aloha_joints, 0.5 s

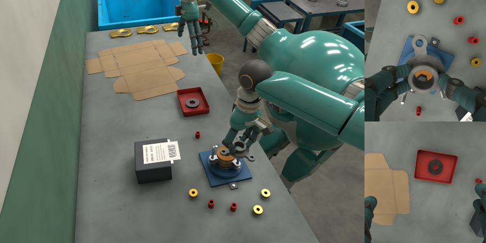R joints 150 87 -85 107 126 -109 -33, 400 -258 272, 0 0 -100, 0 100 0, 126, tips 0 -75 146, 12 74 147, -12 74 147. L joints 137 73 -85 114 -65 91 80, 439 159 153, 1 0 -100, 98 18 1, 32, tips 0 24 144, 12 -25 146, -12 -25 146. Torso joints 386. Base. Camera 778 530 715, -29 -66 -70, -91 42 -1
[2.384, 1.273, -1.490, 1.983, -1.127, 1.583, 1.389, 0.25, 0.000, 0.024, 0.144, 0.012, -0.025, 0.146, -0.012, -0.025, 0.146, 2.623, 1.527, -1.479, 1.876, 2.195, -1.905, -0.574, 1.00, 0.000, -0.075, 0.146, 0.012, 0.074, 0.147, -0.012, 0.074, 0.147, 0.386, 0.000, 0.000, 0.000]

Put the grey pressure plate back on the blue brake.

[2.406, 1.159, -1.509, 1.936, -1.122, 1.550, 1.444, 0.14, 0.000, -0.003, 0.132, 0.012, -0.003, 0.138, -0.012, -0.003, 0.139, 2.622, 1.527, -1.479, 1.878, 2.195, -1.904, -0.573, 1.00, 0.000, -0.075, 0.146, 0.012, 0.074, 0.147, -0.012, 0.074, 0.147, 0.386, 0.000, 0.000, 0.000]
